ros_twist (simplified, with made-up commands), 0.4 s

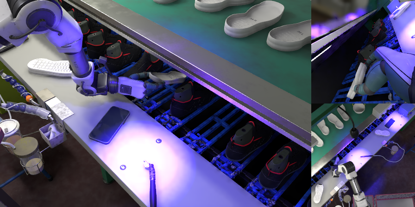R 587 -734 871, 64 -74 -19, -76 -65 1, 34, tips 16 14 124, 15 82 125, 6 45 63, -10 43 56. Camera -274 -729 1552, 73 -1 -68, -1 -100 0

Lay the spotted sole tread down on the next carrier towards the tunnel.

twist: {linear: {x: -0.019, y: 0.019, z: -0.067}, angular: {x: 0.48, y: 0.42, z: 0.01}}
gripper: {position: 0.020}
thumb: {thumb_x: 0.000, thumb_y: -0.003, thumb_z: 0.001}
index: {index_x: 0.000, index_y: 0.000, index_z: 0.000}
middle: {middle_x: 0.000, middle_y: 0.000, middle_z: 0.000}
ring: {ring_x: 0.000, ring_y: 0.000, ring_z: 0.000}
